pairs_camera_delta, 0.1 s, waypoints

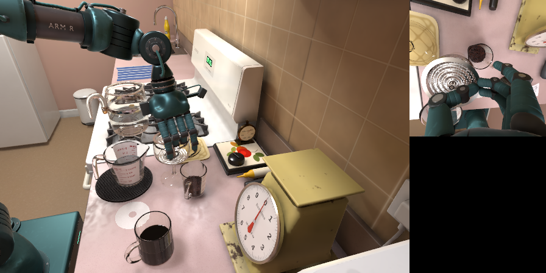R -76 17 665, 16 90 40, 41 31 -86, 0, tips 0 -8 127, 35 38 151, 12 7 129, -12 9 130, -35 38 151. Camera 1460, 0 -84 -54

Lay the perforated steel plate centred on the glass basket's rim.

position x=+0 y=+5 z=+2 rotation rx=+3.8 ry=-1.5 rz=+2.3 thumb thumb_x=+0 thumb_y=+3 thumb_z=-3 index index_x=+0 index_y=+0 index_z=+0 middle middle_x=+0 middle_y=+0 middle_z=+0 ring ring_x=+0 ring_y=-3 ring_z=-1 little little_x=+0 little_y=+0 little_z=+0
